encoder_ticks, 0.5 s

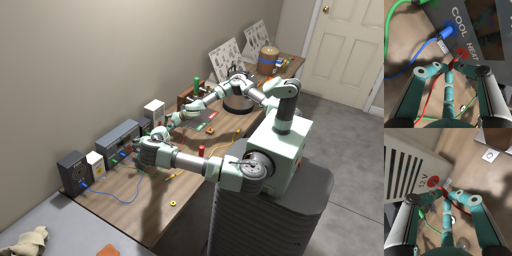R joints 91 33 -115 91 -154 60 69, 685 -193 58, 68 -1 -74, -74 1 -68, 10, tips 0 -21 147, 9 3 145, -9 3 145. L joints 92 18 -116 85 -151 63 72, 687 79 57, 66 -3 -75, 75 -3 66, 10, tips 0 20 146, 9 -3 144, -9 -2 144. Torso joints 283. Base. Camera -147 964 1105, 40 -70 -59, -85 -53 5
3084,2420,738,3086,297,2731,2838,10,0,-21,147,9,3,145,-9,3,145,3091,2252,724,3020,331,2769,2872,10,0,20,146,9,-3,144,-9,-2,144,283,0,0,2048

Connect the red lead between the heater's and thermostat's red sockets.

3083,2416,739,3078,300,2728,2833,0,0,-21,147,0,2,141,1,1,140,3089,2250,725,3011,333,2766,2868,0,0,20,146,-2,-1,139,2,-1,139,283,0,0,2048
